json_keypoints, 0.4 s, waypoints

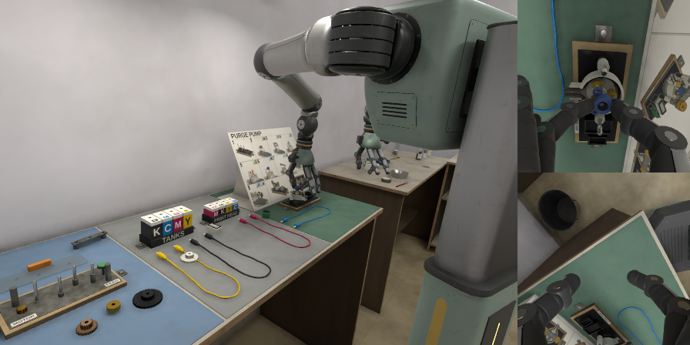R 463 -313 147, 1 0 -100, -98 18 -1, 50, tips 0 -35 145, 23 103 129, 0 33 147, -23 101 131. L 530 -31 81, 4 2 -100, 94 33 4, 15, tips 0 16 145, 23 -84 143, 0 -17 147, -23 -78 145. Base. Camera -362 702 427, 82 -51 -26, -51 -86 7
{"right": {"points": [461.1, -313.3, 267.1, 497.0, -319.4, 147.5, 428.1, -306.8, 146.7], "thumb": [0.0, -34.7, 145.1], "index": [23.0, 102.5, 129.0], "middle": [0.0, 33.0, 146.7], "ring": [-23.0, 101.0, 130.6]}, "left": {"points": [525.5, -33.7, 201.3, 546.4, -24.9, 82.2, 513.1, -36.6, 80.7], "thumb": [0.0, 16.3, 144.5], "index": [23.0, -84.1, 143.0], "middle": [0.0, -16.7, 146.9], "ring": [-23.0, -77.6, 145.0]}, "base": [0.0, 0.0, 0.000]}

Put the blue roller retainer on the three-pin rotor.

{"right": {"points": [461.1, -313.1, 267.0, 497.0, -319.4, 147.4, 428.1, -306.8, 146.6], "thumb": [0.0, -35.1, 145.1], "index": [23.0, 102.6, 128.9], "middle": [0.0, 33.1, 146.7], "ring": [-23.0, 102.9, 128.8]}, "left": {"points": [524.7, -33.4, 194.8, 538.6, -27.1, 75.3, 519.5, -33.8, 74.5], "thumb": [0.0, 10.4, 142.6], "index": [23.0, -88.5, 140.0], "middle": [0.0, -7.7, 144.1], "ring": [-23.0, -77.7, 144.9]}, "base": [0.1, -0.1, 0.000]}
